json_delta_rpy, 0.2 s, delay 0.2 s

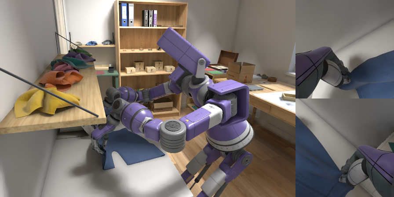R 596 -244 870, -1 0 -100, 99 13 0, 1, tips 16 35 125, 22 51 126, 6 53 126, -13 48 122. L 607 45 911, 0 1 -100, -99 -13 0, 0, tips 16 -37 125, 22 -51 126, 6 -50 125, -12 -47 122. Base. Camera 659 909 1460, -29 -90 -33, -95 30 2

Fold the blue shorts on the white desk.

{"right": {"position": {"x": -7.3, "y": -0.3, "z": 3.0}, "rotation": {"roll": 0.3, "pitch": -1.2, "yaw": 0.0}, "grip": 0.00}, "left": {"position": {"x": -14.5, "y": -1.6, "z": 14.6}, "rotation": {"roll": 0.1, "pitch": -1.7, "yaw": -1.3}}}
